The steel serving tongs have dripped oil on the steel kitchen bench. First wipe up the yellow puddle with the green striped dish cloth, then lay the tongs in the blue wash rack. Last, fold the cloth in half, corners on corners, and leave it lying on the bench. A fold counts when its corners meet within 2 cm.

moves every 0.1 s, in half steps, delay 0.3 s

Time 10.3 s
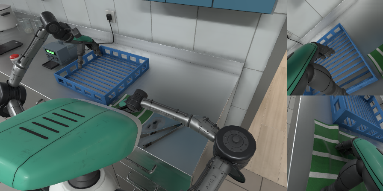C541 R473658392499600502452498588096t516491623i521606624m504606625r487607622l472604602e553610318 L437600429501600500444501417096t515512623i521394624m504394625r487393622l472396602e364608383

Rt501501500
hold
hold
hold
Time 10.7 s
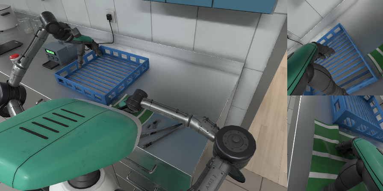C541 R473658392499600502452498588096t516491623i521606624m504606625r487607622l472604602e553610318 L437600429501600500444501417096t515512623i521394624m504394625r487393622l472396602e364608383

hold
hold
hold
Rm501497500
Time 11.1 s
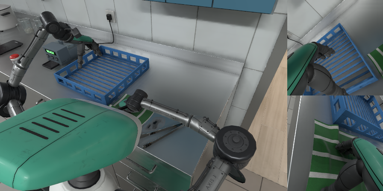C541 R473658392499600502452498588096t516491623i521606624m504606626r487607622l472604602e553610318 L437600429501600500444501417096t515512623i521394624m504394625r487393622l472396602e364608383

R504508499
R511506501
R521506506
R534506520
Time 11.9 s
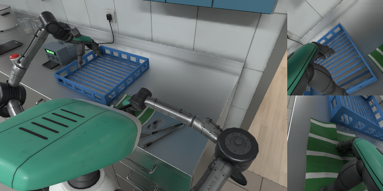C541 R480658397499600502452498588096t517491623i521606624m505604625r487607622l472604602e555612317 L437600429501600500444501417096t515512623i521394624m504394625r487393622l472396602e364608383

R547506564m498501500e485512518
R548506560e485514518
R545506550m498501500e486512515
R534506526
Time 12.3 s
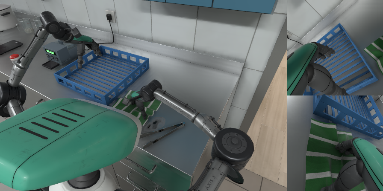C541 R488658408499600502452498588096t516492623i521606624m504605626r487607622l472604602e553614320 L437600429501600500444501417096t515512623i521394624m504394625r487393622l472396602e364608383

R518506498
R497506467
R477506444
R463506434m501498500
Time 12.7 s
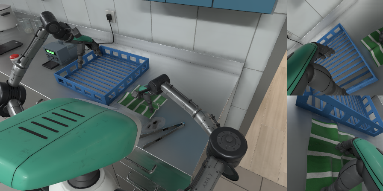C541 R495659414499600502452498588096t515492623i521606624m503607625r487607622l472604602e552616321 L437600429501600500444501417096t515512623i521394624m504394625r487393622l472396602e364608383

R458506434e518484477
R456506433
R459506436m502499501
R470504443t502500501
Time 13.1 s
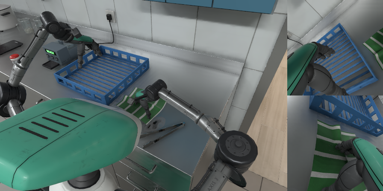C541 R488658402499600502452498588096t514492622i521606624m503607625r487607622l472604602e556614316 L437600429501600500444501417096t515512623i521394624m504394625r487393622l472396602e364608383

R486504460t503500501
R511506490
R532506519m501498500
R544506542m500498500e501508502
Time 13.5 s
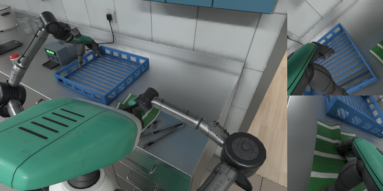C541 R483658391499600502452498588096t515492623i521606624m504607626r487607622l472604602e558612313 L437600429501600500444501417096t515512623i521394624m504394625r487393622l472396602e364608383

R548506555e493506511
R547506564
R547506564t499501500
R548506562m498500501
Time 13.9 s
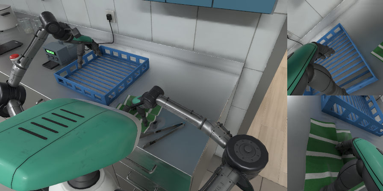C541 R490658398499600502452498588096t517491623i521606624m506606625r487607622l472604602e558613313 L437600429501600500444501417096t515512623i521394624m504394625r487393622l472396602e364608383

R552506559t498501500m498500500
R558506552
R566506545t498501500m498500500
R572506537e496508506
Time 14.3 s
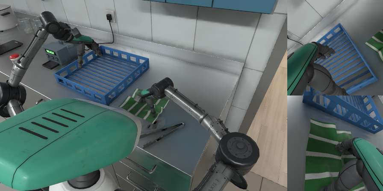C541 R499658411499600502452498588096t517491623i521606624m505606625r487607622l472604602e555616317 L437600429501600500444501417096t515512623i521394624m504394625r487393622l472396602e364608383

R572506532
R570506533
R563506529
R548506522
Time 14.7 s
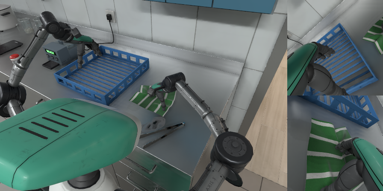C541 R513659419499600501452498588096t516491623i521606624m504607625r487607622l472604602e554619319 L437600429501600500444501417096t515512623i521394624m504394625r487393622l472396602e364608383

R532506512
R516506505
hold
Rm500498501
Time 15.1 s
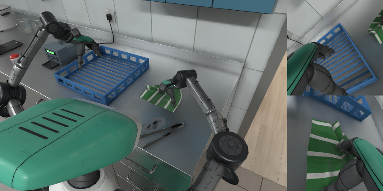C541 R522659424499600502452498588096t515491623i521606624m504607625r487607622l472604602e552620321 L437600429501600500444501417096t515512623i521394624m504394625r487393622l472396602e364608383

hold
hold
R504506501
hold
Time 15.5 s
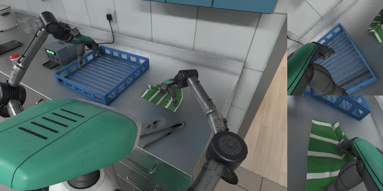C541 R523659424499600502452498588096t515491623i521606624m504607625r487607622l472604602e552620321 L437600429501600500444501417096t515512623i521394624m504394625r487393622l472396602e364608383

hold
Rm499498500
hold
hold
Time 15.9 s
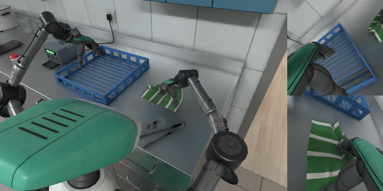C541 R523659424499600502452498588096t515491623i521606624m504607626r487607622l472604602e552620321 L437600429501600500444501417096t515512623i521394624m504394625r487393622l472396602e364608383

hold
hold
hold
hold
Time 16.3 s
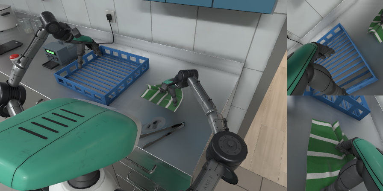C541 R523659424499600502452498588096t515491623i521606624m504606625r487607622l472604602e552620321 L437600429501600500444501417096t515512623i521394624m504394625r487393622l472396602e364608383

hold
hold
hold
hold
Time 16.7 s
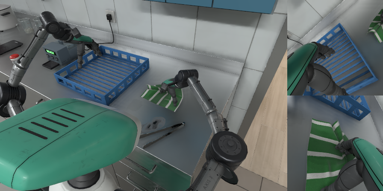C541 R523659424499600502452498588096t515491623i521606624m504606625r487607622l472604602e552620321 L437600429501600500444501417096t515512623i521394624m504394625r487393622l472396602e364608383

hold
hold
hold
Rm500499500
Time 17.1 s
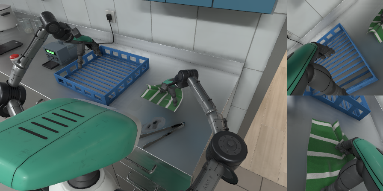C541 R523659424499600502452498588096t515491623i521606624m504606625r487607622l472604602e552620321 L437600429501600500444501417096t515512623i521394624m504394625r487393622l472396602e364608383

hold
hold
hold
hold
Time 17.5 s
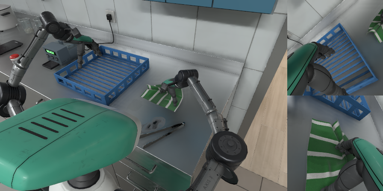C541 R523659424499600502452498588096t515491623i521606624m504606625r487607622l472604602e552620321 L437600429501600500444501417096t515512623i521394624m504394625r487393622l472396602e364608383

Rm500498501
hold
hold
R502506499
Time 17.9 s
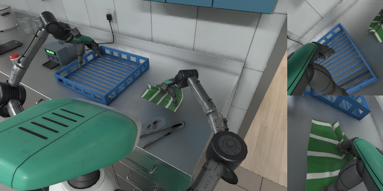C541 R523659424499600502452498588096t515491623i521606624m504607625r487607622l472604602e552620321 L437600429501600500444501417096t515512623i521394624m504394625r487393622l472396602e364608383

hold
hold
hold
hold
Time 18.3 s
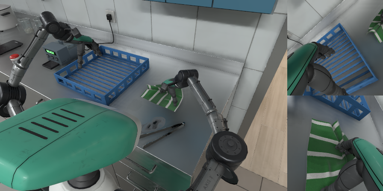C541 R523659424499600502452498588096t515491623i521606624m504606625r487607622l472604602e552620321 L437600429501600500444501417096t515512623i521394624m504394625r487393622l472396602e364608383

hold
hold
hold
hold
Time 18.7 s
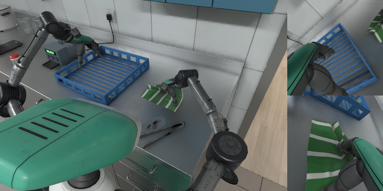C541 R523659424499600502452498588096t515491623i521606624m504606625r487607622l472604602e552620321 L437600429501600500444501417096t515512623i521394624m504394625r487393622l472396602e364608383

hold
Rm499499500
Rt500501500
hold
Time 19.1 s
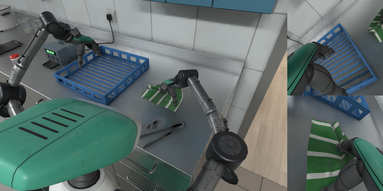C541 R523659424499600502452498588096t515491623i521606624m504606625r487607622l472604602e552620321 L437600429501600500444501417096t515512623i521394624m504394625r487393622l472396602e364608383

hold
hold
Rt500502501
Rm500498501
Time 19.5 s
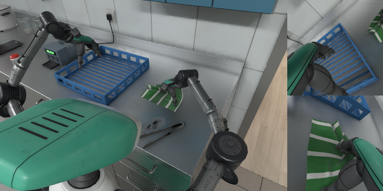C541 R523659424499600502452498588096t515491623i521606624m504607625r487607622l472604602e552620321 L437600429501600500444501417096t515512623i521394624m504394625r487393622l472396602e364608383

hold
Rt500501500
hold
hold
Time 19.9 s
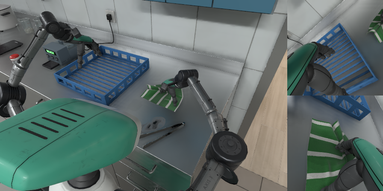C541 R523659424499600502452498588096t515491623i521606624m504606625r487607622l472604602e552620321 L437600429501600500444501417096t515512623i521394624m504394625r487393622l472396602e364608383

hold
hold
hold
hold
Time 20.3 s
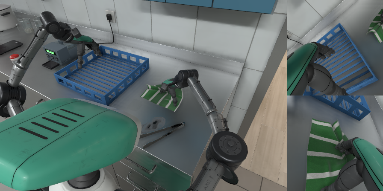C541 R523659424499600502452498588096t515491623i521606624m504606625r487607622l472604602e552620321 L437600429501600500444501417096t515512623i521394624m504394625r487393622l472396602e364608383

hold
hold
hold
hold
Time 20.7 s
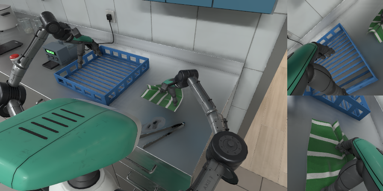C541 R523659424499600502452498588096t515491623i521606624m504606625r487607622l472604602e552620321 L437600429501600500444501417096t515512623i521394624m504394625r487393622l472396602e364608383

hold
hold
Rm499498500
hold
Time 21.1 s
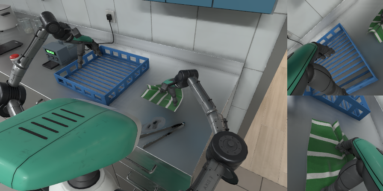C541 R523659424499600502452498588096t515491623i521606624m504606625r487607622l472604602e552620321 L437600429501600500444501417096t515512623i521394624m504394625r487393622l472396602e364608383

hold
hold
Rm500499500
hold
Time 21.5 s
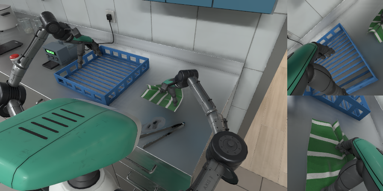C541 R523659424499600502452498588096t515491623i521606624m504606625r487607622l472604602e552620321 L437600429501600500444501417096t515512623i521394624m504394625r487393622l472396602e364608383

hold
hold
hold
hold
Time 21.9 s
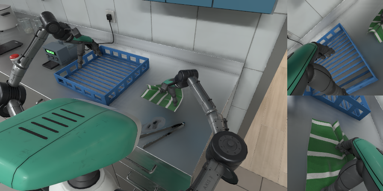C541 R523659424499600502452498588096t515491623i521606624m504606625r487607622l472604602e552620321 L437600429501600500444501417096t515512623i521394624m504394625r487393622l472396602e364608383

hold
Rm500498501
R502504499 Lt500499500i500501500m500502500r500502500l500501501
R502496499 L507504496500498500500t500493501i500507501m500507500r500507500l500505503
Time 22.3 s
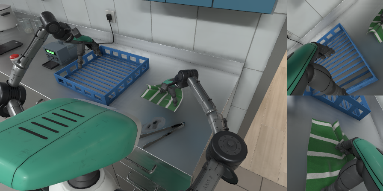C541 R523659424499600502452498588096t515491623i521606624m504606625r487607622l472604602e552620321 L437600429501600500444501417096t515512623i521394624m504394625r487393622l472396602e364608383

R504486499 L515508489500494500500t500489501i500512501m500512500r500512500l500508504
R508462493t500500501 L530514477500488500500t500485501i500514501m500512500r500512500l500508504
R516438484t500497501m500501500e508468487 L543520466500484500500t500487500i500512500m500512500r500512500l501508504
R528424469t500496500 L554526459501482502500t500489500i500510500m500512500r500512500l501507503
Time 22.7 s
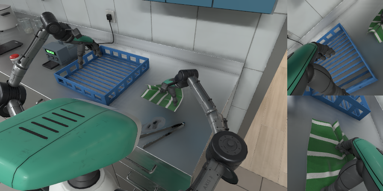C541 R524658424499600501452499588096t515492623i521606624m504605626r487607622l472604602e552620321 L438601428501600500446501416090t515506624i521402625m504401625r488400622l472400605e364608383

R540420457500502500500 L555530456501480502500t500491500i500504500m500504500r500507500l501508502
R555432445 L559530455500478500500t500498500m500501500r500501500l500504501
R569452436500504500500 L560532454500478500500t500497500i500501500m500501500r500501500l500504500e532474512
R580472431498506501500 L565534450500476500500t501486499i500508500m500506500e543468515
